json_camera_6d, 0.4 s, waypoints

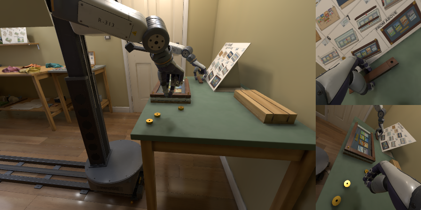R 36 -43 535, 3 92 40, 49 -36 79, 0, tips 15 45 122, 24 51 125, 5 51 126, -10 42 61, -22 40 55. L 323 -204 1098, 3 92 40, -99 -3 15, 32, tips 15 -23 124, 24 -70 125, 6 -71 125, -10 -40 66, -21 -39 59. Base. Camera 1078, -3 -92 -40
{"right": {"position": [0.036, -0.043, 0.535], "rotation": [-0.872, -0.167, 0.461, 0.489, -0.361, 0.794], "gripper": 0.000, "thumb": [0.015, 0.045, 0.122], "index": [0.024, 0.051, 0.125], "middle": [0.005, 0.051, 0.126], "ring": [-0.010, 0.042, 0.061], "little": [-0.022, 0.040, 0.055]}, "left": {"position": [0.323, -0.204, 1.098], "rotation": [-0.148, 0.401, -0.904, -0.989, -0.033, 0.147], "gripper": 0.032, "thumb": [0.015, -0.023, 0.124], "index": [0.024, -0.070, 0.125], "middle": [0.006, -0.071, 0.125], "ring": [-0.010, -0.040, 0.066], "little": [-0.021, -0.039, 0.059]}, "base": [0.000, 0.000, 0.000]}

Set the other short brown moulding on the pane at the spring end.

{"right": {"position": [0.036, -0.043, 0.535], "rotation": [-0.872, -0.167, 0.461, 0.489, -0.361, 0.794], "gripper": 0.000, "thumb": [0.015, 0.046, 0.122], "index": [0.023, 0.049, 0.125], "middle": [0.005, 0.050, 0.126], "ring": [-0.011, 0.041, 0.060], "little": [-0.021, 0.040, 0.054]}, "left": {"position": [0.323, -0.202, 1.099], "rotation": [-0.148, 0.402, -0.904, -0.989, -0.032, 0.148], "gripper": 0.025, "thumb": [0.015, -0.026, 0.125], "index": [0.024, -0.065, 0.125], "middle": [0.006, -0.066, 0.125], "ring": [-0.010, -0.040, 0.066], "little": [-0.021, -0.039, 0.060]}, "base": [0.000, 0.000, 0.000]}
